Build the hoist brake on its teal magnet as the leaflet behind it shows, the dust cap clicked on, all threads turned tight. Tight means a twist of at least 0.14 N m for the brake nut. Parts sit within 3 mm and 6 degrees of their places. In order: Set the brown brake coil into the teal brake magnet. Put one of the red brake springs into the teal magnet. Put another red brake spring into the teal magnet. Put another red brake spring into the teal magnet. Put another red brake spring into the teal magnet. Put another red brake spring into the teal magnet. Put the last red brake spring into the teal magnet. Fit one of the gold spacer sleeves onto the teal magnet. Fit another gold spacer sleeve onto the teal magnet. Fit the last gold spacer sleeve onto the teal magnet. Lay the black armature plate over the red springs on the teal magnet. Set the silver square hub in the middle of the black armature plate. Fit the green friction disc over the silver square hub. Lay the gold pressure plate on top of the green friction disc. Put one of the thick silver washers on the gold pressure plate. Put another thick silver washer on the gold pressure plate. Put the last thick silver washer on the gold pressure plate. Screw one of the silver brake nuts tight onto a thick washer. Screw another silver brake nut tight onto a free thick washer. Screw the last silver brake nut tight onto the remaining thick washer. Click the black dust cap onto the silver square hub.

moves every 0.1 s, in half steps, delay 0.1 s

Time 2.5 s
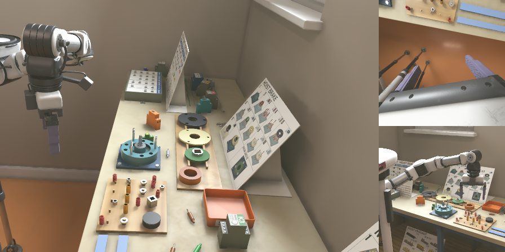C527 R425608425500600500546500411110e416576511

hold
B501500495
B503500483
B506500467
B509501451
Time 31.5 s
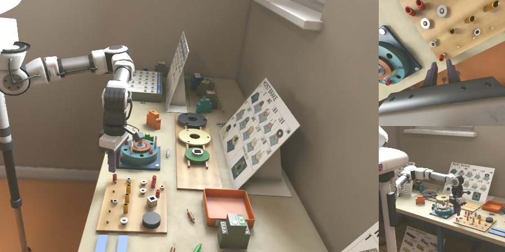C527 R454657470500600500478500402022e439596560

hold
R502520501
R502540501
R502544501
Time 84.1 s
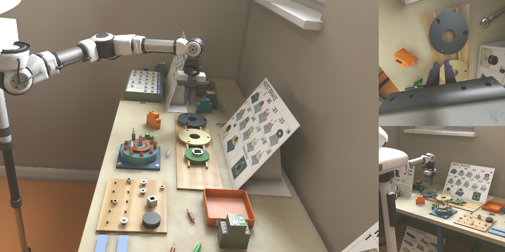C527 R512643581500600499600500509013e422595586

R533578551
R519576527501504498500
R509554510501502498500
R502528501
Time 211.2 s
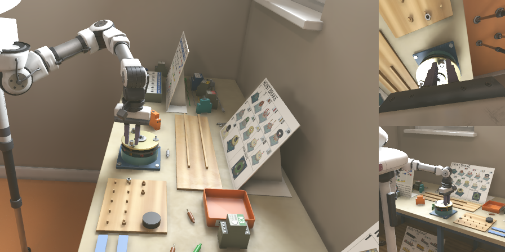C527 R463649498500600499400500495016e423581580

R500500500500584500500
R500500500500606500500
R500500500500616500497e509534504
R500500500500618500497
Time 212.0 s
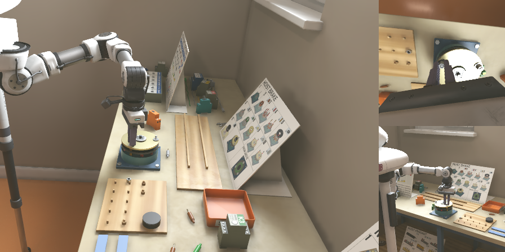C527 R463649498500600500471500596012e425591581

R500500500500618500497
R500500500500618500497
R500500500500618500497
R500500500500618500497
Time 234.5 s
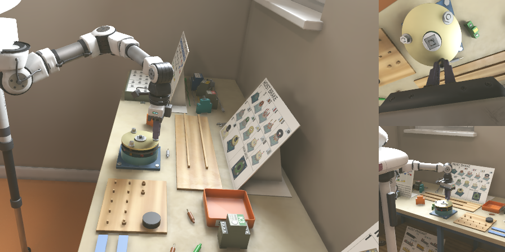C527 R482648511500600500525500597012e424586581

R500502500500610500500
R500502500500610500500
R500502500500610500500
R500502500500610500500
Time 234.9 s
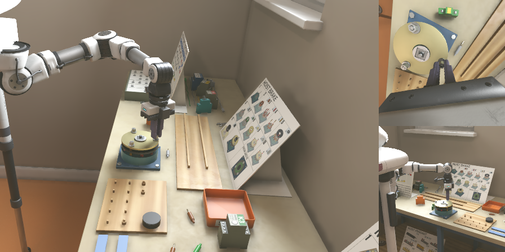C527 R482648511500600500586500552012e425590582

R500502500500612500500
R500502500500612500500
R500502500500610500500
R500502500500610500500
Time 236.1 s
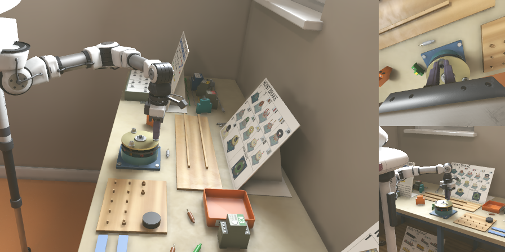C527 R482648511500600500487500401012e426599582

R500502500500594500500
R500502500500572500500
R500502500500542500500
hold
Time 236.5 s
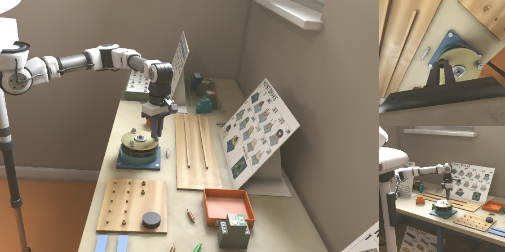C527 R482648511500600500432500427012e427601582

hold
hold
R500502500500500500510
R500502500500500500509
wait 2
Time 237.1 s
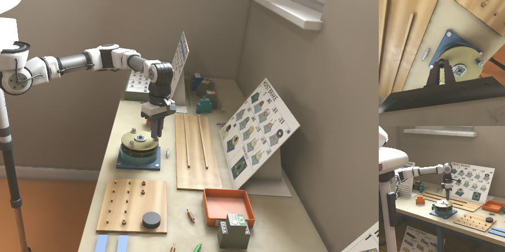C527 R482648511500600500431500428022e427602582

R500500500500484500500
R500500500500458500500
R500500500500428500500
R500498500500404500500
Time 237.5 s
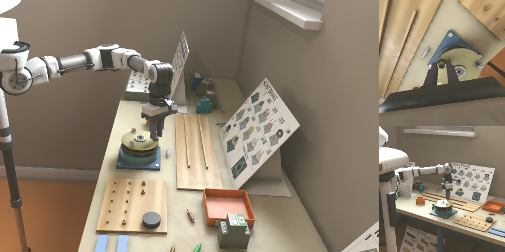C527 R482648511500600500440500420021e427601582

R500498500500390500500e497494503
R500500500500384500500
R500500500500384500500
R500500500500384500500
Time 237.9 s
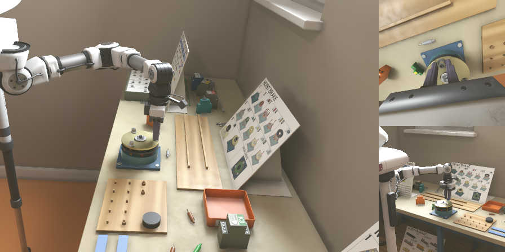C527 R482648511500600500520500402021e426599582

R500500500500384500500
R500500500500384500500
R500500500500384500500
R500500500500382500500
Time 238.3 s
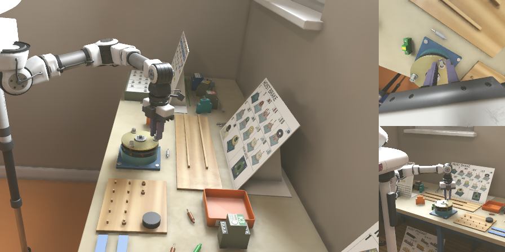C527 R482648511500600500579500439021e426596582

R500500500501382498500
R500500500501384498500
R500500500500384500500
R500500500498384499500
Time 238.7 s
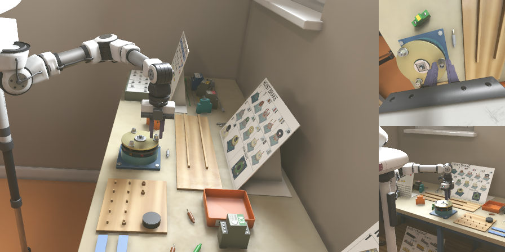C527 R482648512500600501596500528021e425591582

R500500500498384499500
R500500500500384500500e496484498
R500500500500384500500
R500500500500384500500
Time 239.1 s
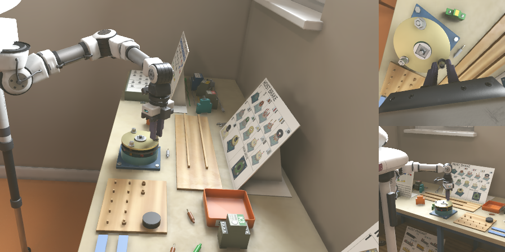C527 R482648512500600500554500584021e424588581

R500500500500382500500
R500500500500382500500
R501498498500384500500
R500500500500384500500e500502500
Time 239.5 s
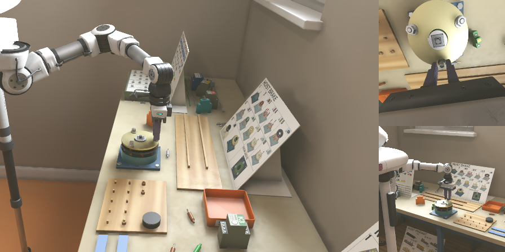C527 R482648511500600500464500593021e423582580

R500500500500384500500
R500502500500384500500e501508503
R500498500500384500500e501508503
R498500499500384500500
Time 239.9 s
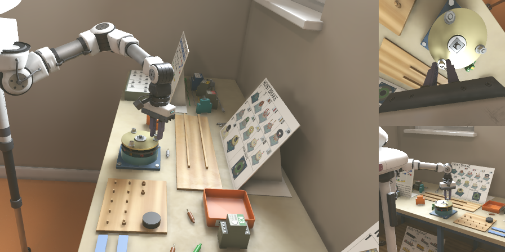C527 R482648511500600500407500538021e423583580

R499500502500392500489
R500498500500410500500
R500500500500454500500
R500500500500512500500
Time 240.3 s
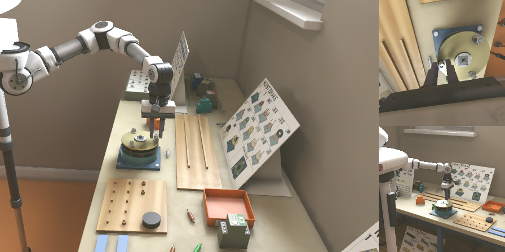C527 R482648511500600499405500469014e422579579

R500500500500564500495e506524507
R500500500500598500495
R500500500500612500500
R500500500500616500500
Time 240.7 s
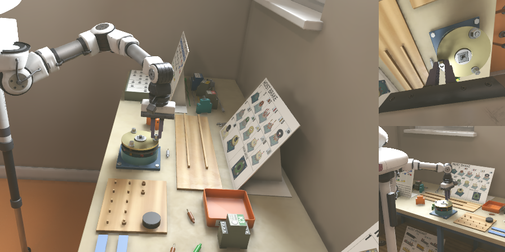C527 R482648511500600499401500517014e423584581

R500500500500618500500
R500500500500618500500
R500500500500618500500
R500500500500618500500
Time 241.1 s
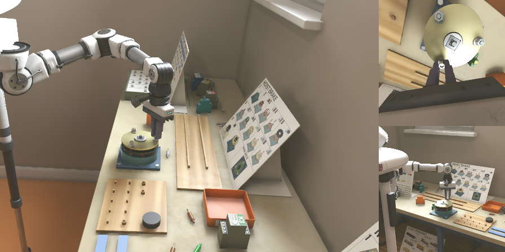C527 R482648511500600500446500584014e424589581

R500500500500618500500
R500500500500618500500
R500500500500616500500
R500500500500616500500
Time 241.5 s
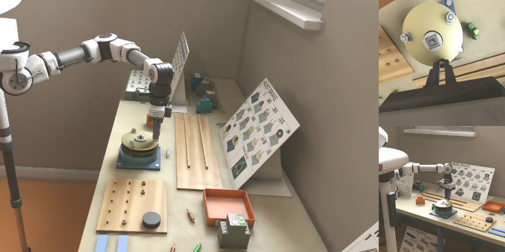C527 R482648511500600500527500596014e425593582

R500500500500618500500
R500500500500618500500
R500500500500618500500
R500500500500618500500
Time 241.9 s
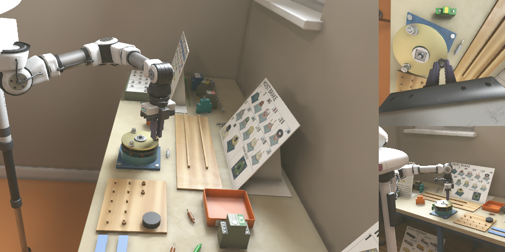C527 R482648511500600500589500546014e426597582

R500500500500618500500
R500500500500618500500
R500500500500618500500e504524500
R500502500500616500500
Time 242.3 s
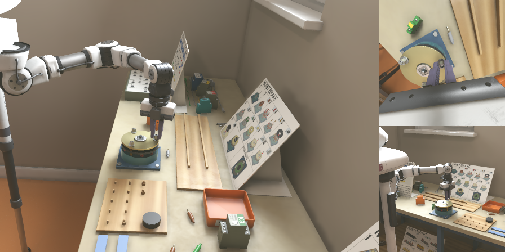C527 R482648511500600500597500474014e426599582

R500502500500616500500
R500502500500618500500
R500502500500618500500
R500502500500618500500
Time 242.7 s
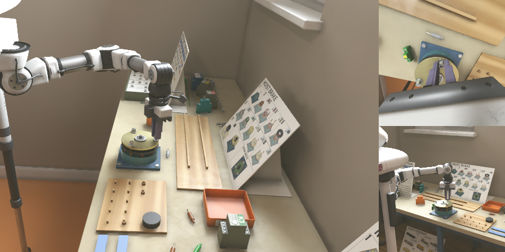C527 R482648511500600500546500411014e427603582

R500502500500618500500
R500502500500618500500
R500502500500608500500
R500500500500590500500
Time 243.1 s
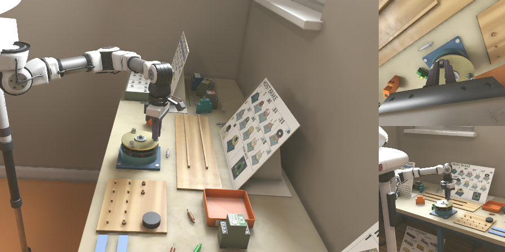C527 R482648511500600500465500406014e427604582

R500500500500560500510
R500500500500528500507
hold
hold
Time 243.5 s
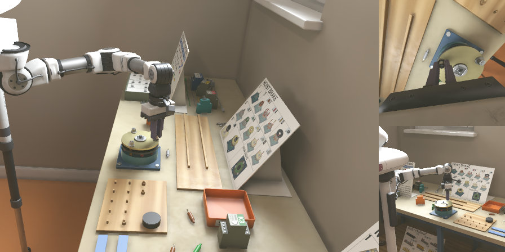C527 R482649511500600500427500431014e427605582

hold
hold
hold
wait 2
R500500500500472500500
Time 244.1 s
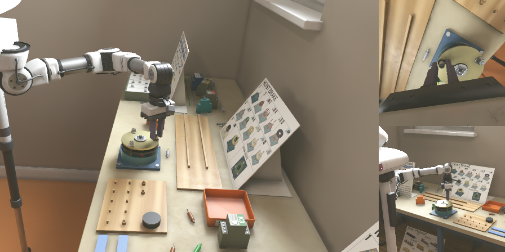C527 R482649511500600500427500431021e427605582

R500500500500442500500
R500500500500412500500
R500500500500394500500e500498500
R500500500500386500500
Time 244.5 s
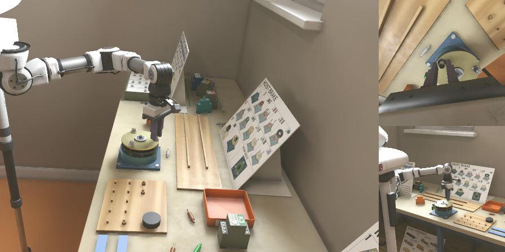C527 R482649511500600500456500410021e427604582

R500500500500384500500
R500500500500382500500
R500500500500382500500
R500500500500382500500
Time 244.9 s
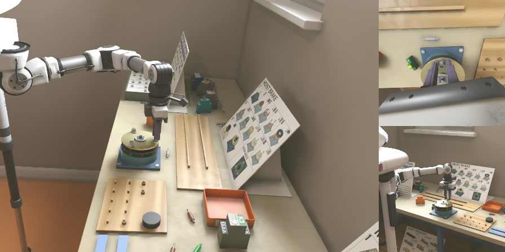C527 R482649511500600500536500407021e427602582

R500500500500382500500
R500500500500384500500
R500500500498384499500e497494503
R500500500498382499500
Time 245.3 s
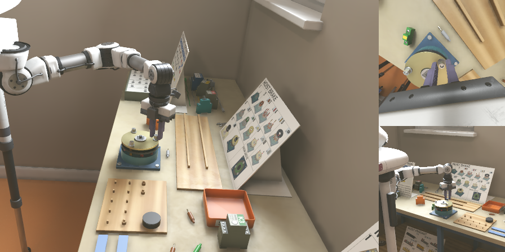C527 R482649511500600500596500473021e426599582

R500500500500382500500
R500500500500382500500
R500500500500384500500
R500500500500384500500
